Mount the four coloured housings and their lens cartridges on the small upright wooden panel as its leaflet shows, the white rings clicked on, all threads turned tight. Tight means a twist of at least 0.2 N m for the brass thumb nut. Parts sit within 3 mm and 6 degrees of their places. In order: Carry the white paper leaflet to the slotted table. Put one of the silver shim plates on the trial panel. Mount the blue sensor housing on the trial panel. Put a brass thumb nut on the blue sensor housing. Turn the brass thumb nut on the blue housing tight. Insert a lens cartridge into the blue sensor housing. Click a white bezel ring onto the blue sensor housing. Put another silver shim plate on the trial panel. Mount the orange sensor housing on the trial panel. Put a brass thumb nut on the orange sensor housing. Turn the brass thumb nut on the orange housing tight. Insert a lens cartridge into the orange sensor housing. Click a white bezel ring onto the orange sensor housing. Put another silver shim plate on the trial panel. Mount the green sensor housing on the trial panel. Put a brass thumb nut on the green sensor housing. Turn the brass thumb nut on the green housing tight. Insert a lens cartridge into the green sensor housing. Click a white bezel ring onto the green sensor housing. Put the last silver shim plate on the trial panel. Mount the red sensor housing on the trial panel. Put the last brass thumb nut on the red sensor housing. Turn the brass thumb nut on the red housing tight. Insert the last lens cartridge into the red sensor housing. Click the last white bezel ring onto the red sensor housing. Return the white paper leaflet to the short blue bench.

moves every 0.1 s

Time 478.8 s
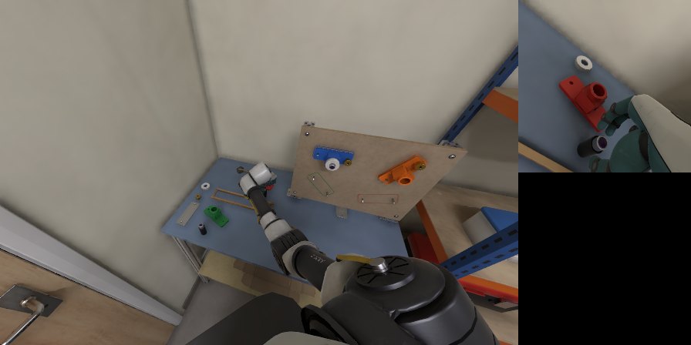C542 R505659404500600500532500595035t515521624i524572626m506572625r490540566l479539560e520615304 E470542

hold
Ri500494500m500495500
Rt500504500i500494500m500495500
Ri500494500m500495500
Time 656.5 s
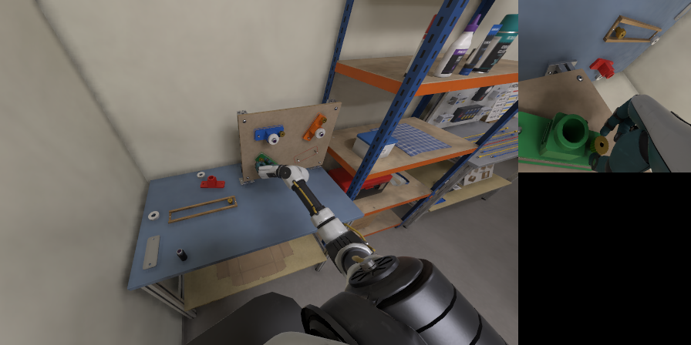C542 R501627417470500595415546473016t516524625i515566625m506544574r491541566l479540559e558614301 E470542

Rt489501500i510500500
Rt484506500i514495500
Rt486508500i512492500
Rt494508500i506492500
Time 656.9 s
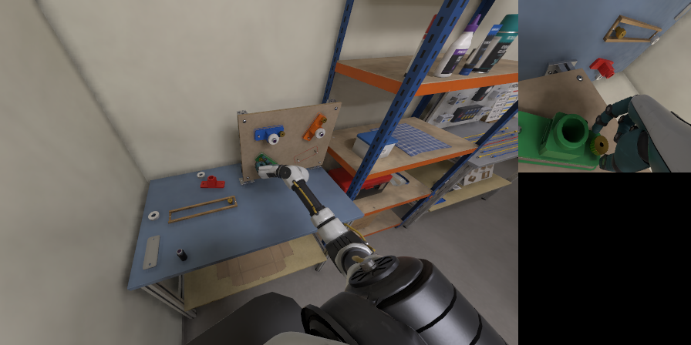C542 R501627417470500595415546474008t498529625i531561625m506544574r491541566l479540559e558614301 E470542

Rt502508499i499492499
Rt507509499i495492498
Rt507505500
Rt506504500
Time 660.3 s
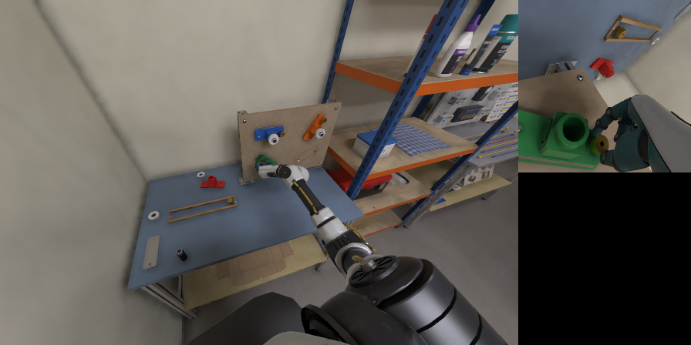C542 R501627418470500595415546474002t501533625i528558625m506544574r491541566l479540559e558614301 E470542

Rt498496500i502504500
Rt503494500i497507500
Rt510493500i491507500
Rt513494500i487506500
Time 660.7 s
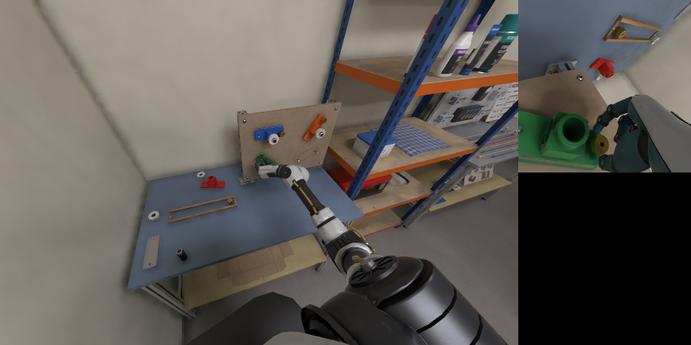C542 R501627417470500595415546473012t504527625i526565625m506544574r491541566l479540559e558614301 E470542

Rt499500500i501500500
Rt501501500i499501500
Rt506500500i495502500l500500501
hold
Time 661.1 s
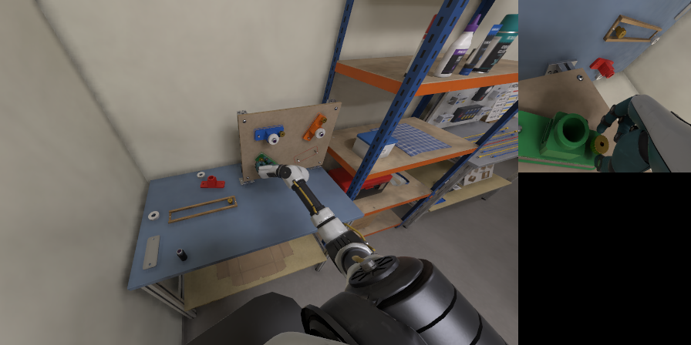C542 R501627417470500595415546473015t510526625i520568625m506544574r491541566l479540559e558614301 E470542

Rt505509500i494499500
Rt501507500i498497500
Rt500502499i499496500m500500501
Ri500495500
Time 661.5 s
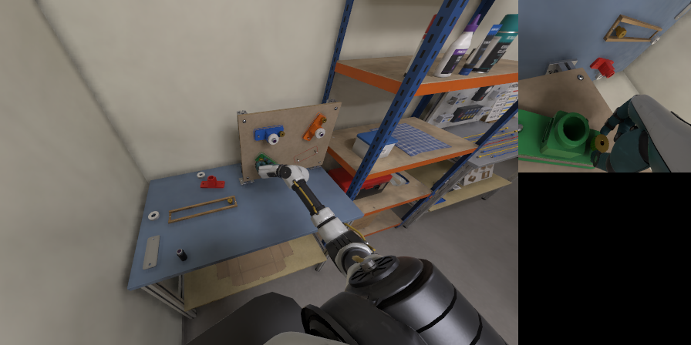C542 R501627418470500595415546474011t515528625i515566625m506543574r491541566l478540560e558614301 E470542

Ri500495500
Ri501494500
Rt501507499i501496499m500500499
Rt502513497i502491497m500500497r499500497l501500498
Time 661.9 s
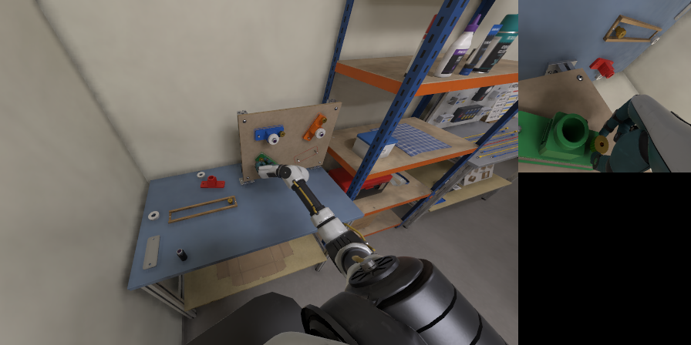C542 R501627417470500595415546473011t515527624i516563626m506544574r491541566l478540560e558614301 E470542

Rt502519495i502486495
Rm500500497r500500497l501500497
Ri502485495m500500497r500500497
Rm500500497l501500498
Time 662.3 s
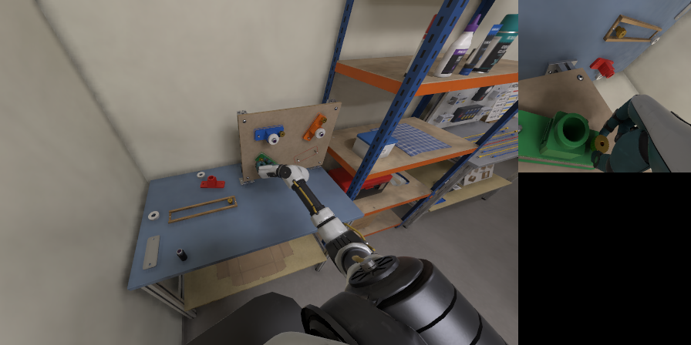C542 R501627418470500595415546473009t514529624i516563625m506544570r490540562l479540556e558614301 E470542

Rm500500497r500500497l500500498
hold
Rm500500497r500501497l500500498
hold
Rt503517495m500500497r500501497l500501498
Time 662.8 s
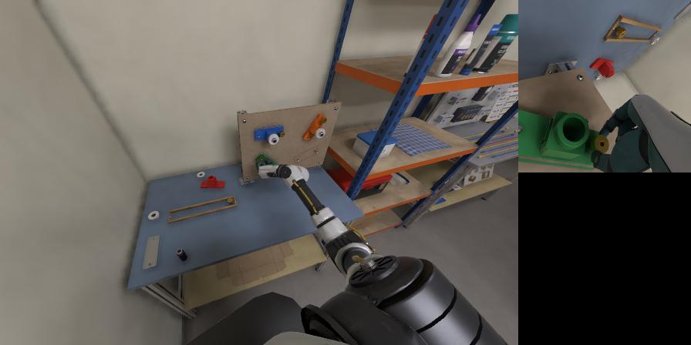C542 R501627418470500595415546473010t514529624i516563625m506544565r490541558l479540553e558614301 E470542

hold
Rm500501498r500501498l500501498
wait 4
Rt501511497i501489497m500500501r500500501l500500501
Rt500498500i500502500m500500502r500499502
Rt499495500i501505500m500500503l500499502
Rt495497500i506503500m500500503r500499502l501499502
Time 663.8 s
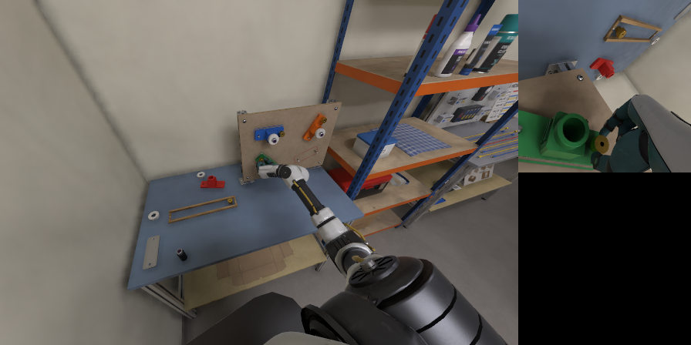C542 R501627418470500595415546473014t514526624i516565625m506545565r490541558l478541553e558614301 E470542

Rt489501500i511499500r500500502
Rt486506500i513494500m500500502r500500502l501500502
Rt490508500i510493500r500500502
Rt498510500i502491499m500500502
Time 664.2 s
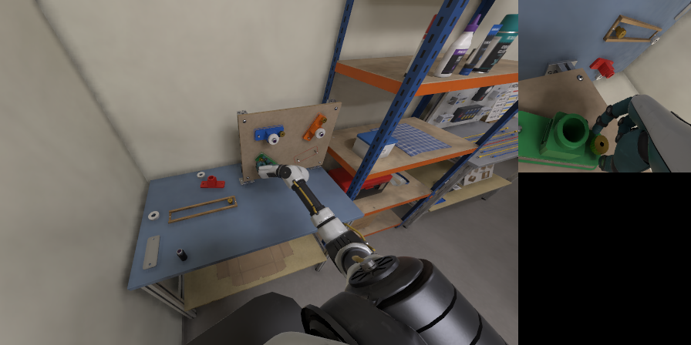C542 R501627417470500595415546473008t500529625i530561626m506545568r491541560l479540555e558614301 E470542

Rt508513499i495487497l500500501
Rt512515498i491484495r500500501
Rt514510499i493489496
hold
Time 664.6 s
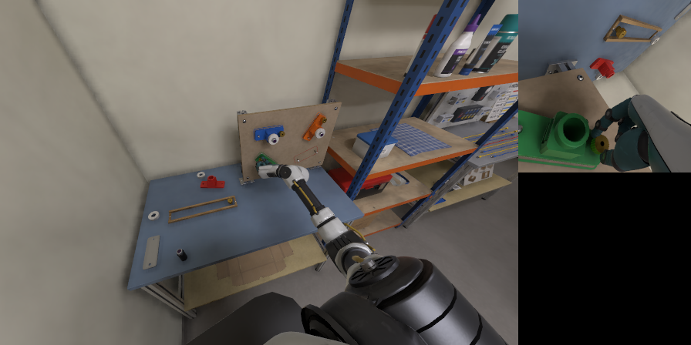C542 R501627418470500595415546473002t502534625i527556626m506545569r491541561l479540556e558614301 E470542

Rt514511498i494489495m500500501
Rt514513496i494488494
Ri494488494l500500501
Rt513516495i495487494
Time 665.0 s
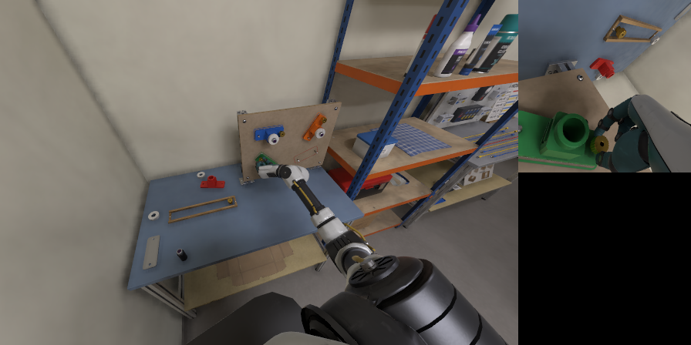C542 R501627417470500595415546474007t508530625i523560626m506545570r491541562l478540556e558614301 E470542

Rt512517494i495486494
Rt511518494
hold
Rt501500499i498501500r500500501
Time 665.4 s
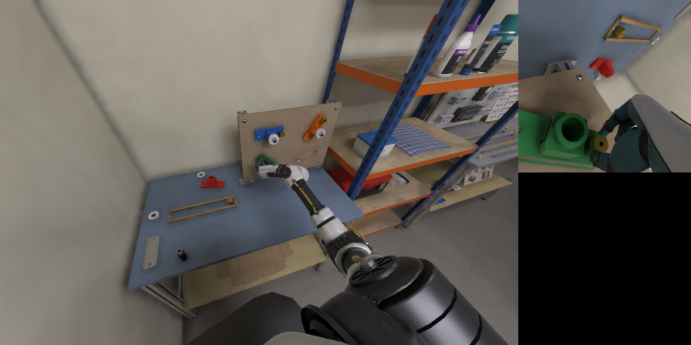C542 R501627418470500595415546474010t516528625i516562626m506545570r491541562l478540557e558614301 E470542

Rt500497499i499504500
Rt500496499i499505500
Rt496497500i502503500
Rt490500500i508500500
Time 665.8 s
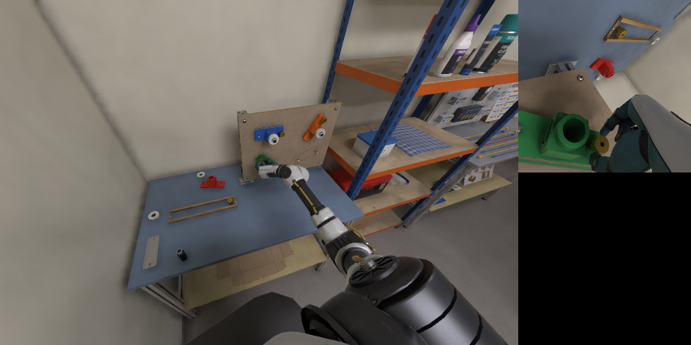C542 R501627417470500595415546473016t515524624i516566626m507545570r491541562l478540557e558614301 E470542

Rt485505500i513496500
Rt486508500i513493500
Rt494509500i507492499
Rt504512500i498489498
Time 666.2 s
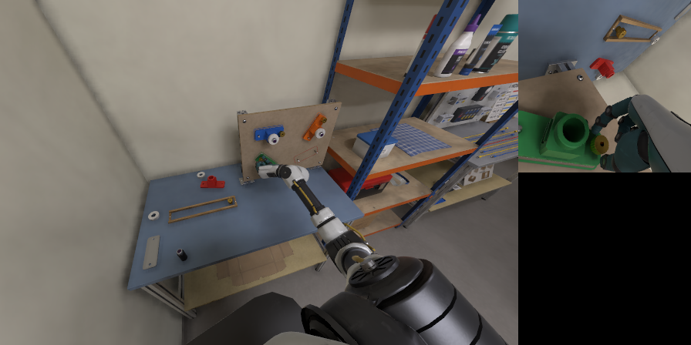C542 R501627418470500595415546474006t499531625i531560626m506545570r491541562l478540557e558614301 E470542

Rt511515498i492485495
Rt513515498i492485495
Rt514510499i494489496
Rt514510498
